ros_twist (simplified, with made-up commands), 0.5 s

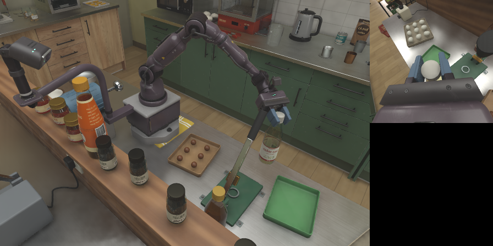R 542 110 291, 80 -46 -38, -50 -87 0, 33. Camera 782 -612 832, -54 56 -63, 72 69 1

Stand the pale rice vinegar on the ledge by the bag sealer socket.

twist: {linear: {x: 0.040, y: -0.003, z: 0.125}, angular: {x: 0.00, y: 0.00, z: 0.00}}
gripper: {position: 0.023}
